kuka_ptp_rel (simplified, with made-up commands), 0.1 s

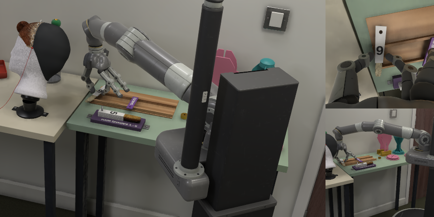R joints -30 72 -43 46 11 93 110, 765 171 36, -8 -6 -100, -74 -67 10, 31, tips 0 -28 176, 30 124 157, 0 26 178, -30 124 157. Torso joints 746. Base. Camera -1078 771 1059, 78 -39 -49, -40 -91 9

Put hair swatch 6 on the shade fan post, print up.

PTP_REL {A1 0.00, A2 0.16, A3 0.04, A4 -0.03, A5 0.10, A6 -0.15, A7 0.09}
GRIP(22.5)
SET_thumb({thumb_x 0.0, thumb_y 2.4, thumb_z 0.0})
SET_middle({middle_x 0.0, middle_y -2.6, middle_z 0.0})
